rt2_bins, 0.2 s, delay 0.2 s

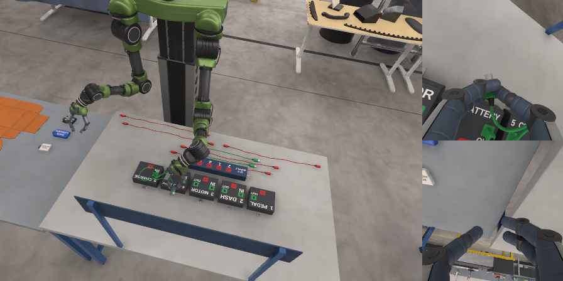R 489 -406 107, 59 1 -81, -27 94 -19, 27, tips 0 -23 146, 12 21 147, -12 21 146. L 709 225 132, 43 -13 -90, 33 -90 28, 0, tips 0 10 144, 12 2 142, -12 -16 147. Base. Camera 1242 441 1203, -63 -7 -78, -22 97 8

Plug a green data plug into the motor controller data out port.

0 128 128 128 128 128 128 201 128 128 128 128 128 128 128 128 128 120 141 129 112 149 142 255 128 128 128 128 128 128 128 128 128 128 128 128
